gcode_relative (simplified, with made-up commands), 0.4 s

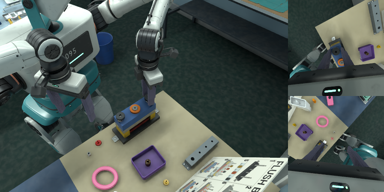R 276 -134 206, 0 0 -100, -97 -25 0, 100. L 401 95 128, 0 0 -100, 83 -56 0, 41. Base. Camera 677 -333 745, -37 53 -77, 84 55 -2

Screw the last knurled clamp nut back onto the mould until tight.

T2 G91 G1 X0.0 Y-0.4 Z-0.3 A0.2 B-0.1 C4.5 S21.6
